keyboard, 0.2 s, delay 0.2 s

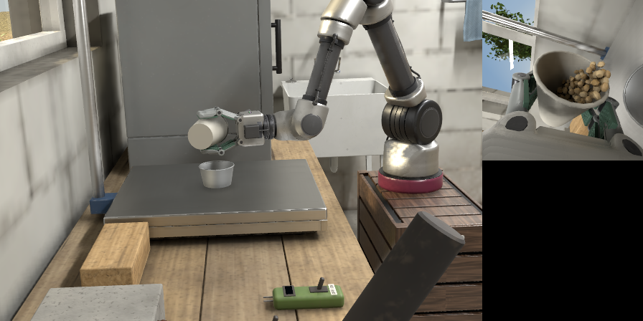R -105 346 1580, -98 0 -18, 0 100 -1, 74. Camera 528, -1 26 97, 100 4 0

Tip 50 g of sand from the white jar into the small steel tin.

> a1 s3 x4
